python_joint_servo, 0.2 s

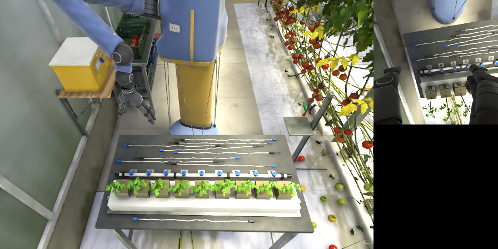R joints 125 27 -131 117 -56 17 84, 683 -134 1162, 0 0 -100, 0 100 0, 152, tips 0 -92 177, 15 90 178, -15 90 178. Torso joints 857. Base. Camera 1402 349 2056, -62 -18 -77, -24 97 -4
arm.servo_j([2.183, 0.467, -2.288, 2.042, -0.978, 0.302, 1.468])
arm.gripper.move(0.152)
arm.move_thumb(0.000, -0.092, 0.177)
arm.move_index(0.015, 0.090, 0.178)
arm.move_middle(-0.015, 0.090, 0.178)
torso.move(0.857)
base.move(0.000, 0.000, 0.000)

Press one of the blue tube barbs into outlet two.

base.move(-0.017, 0.054, 0.015)
